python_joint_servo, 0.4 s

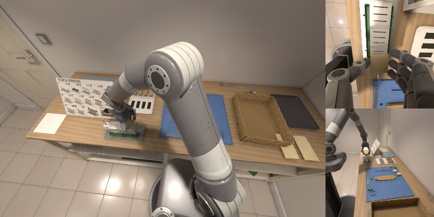R joints -44 35 18 105 -33 47 58, 364 457 154, 7 0 -100, 100 7 7, 46, tips 0 -36 176, 30 33 178, 0 33 178, -30 33 178. Torso joints 874. Base. Head 10 55. Camera 11 170 873, 57 10 -82, 17 -99 0
arm.servo_j([-0.769, 0.611, 0.307, 1.833, -0.578, 0.827, 1.009])
arm.gripper.move(0.046)
arm.move_thumb(0.000, -0.036, 0.176)
arm.move_index(0.030, 0.033, 0.178)
arm.move_middle(0.000, 0.033, 0.178)
arm.move_ring(-0.030, 0.033, 0.178)
torso.move(0.874)
base.move(0.000, 0.000, 0.000)
head.move(0.173, 0.958)

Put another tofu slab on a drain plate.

arm.servo_j([-0.771, 0.632, 0.302, 1.833, -0.581, 0.804, 1.014])
arm.gripper.move(0.043)
arm.move_thumb(0.000, -0.034, 0.176)
arm.move_middle(0.000, 0.032, 0.178)
arm.move_ring(-0.030, 0.033, 0.179)
